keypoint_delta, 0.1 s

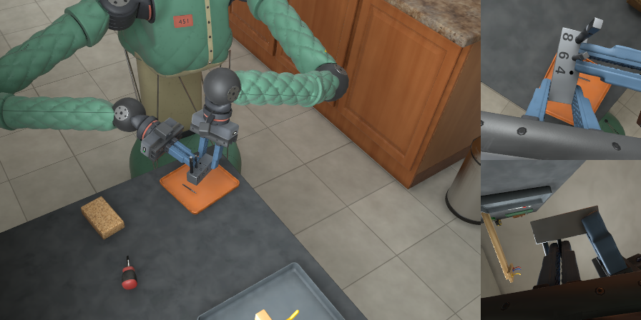R -77 887 863, 81 22 -54, 55 -2 83, 5. L -39 914 892, -14 96 -23, -85 1 53, 30. Camera 1057, 3 71 70, 100 -5 0

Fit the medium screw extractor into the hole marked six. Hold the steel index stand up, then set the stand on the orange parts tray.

R500503500503500503498500496 L500498501525500483475500514
